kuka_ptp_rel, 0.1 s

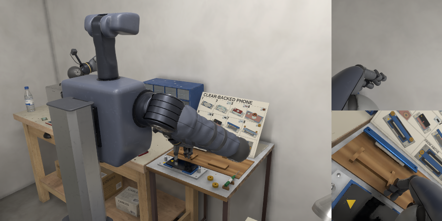R joints 52 29 -88 121 15 -93 90, 419 -41 48, 0 0 -100, 100 -2 0, 77, tips 15 1 125, 24 93 126, 7 93 125, -10 40 61, -22 40 56. L joints 33 19 53 134 62 -85 72, 434 407 526, 71 -68 17, -67 -73 -14, 96, tips 15 12 123, 21 -106 124, 4 -106 125, -13 -107 122, -28 -104 102. Torso joints 807. Base. Camera -552 -718 701, 74 59 -32, 61 -79 -4

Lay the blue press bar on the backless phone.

R: PTP_REL {A1 0.12, A2 -0.01, A3 0.19, A4 0.20, A5 0.21, A6 -0.24, A7 -0.09}
R: GRIP(77.9)
R: SET_ring({ring_x 0.0, ring_y 0.5, ring_z 1.0})
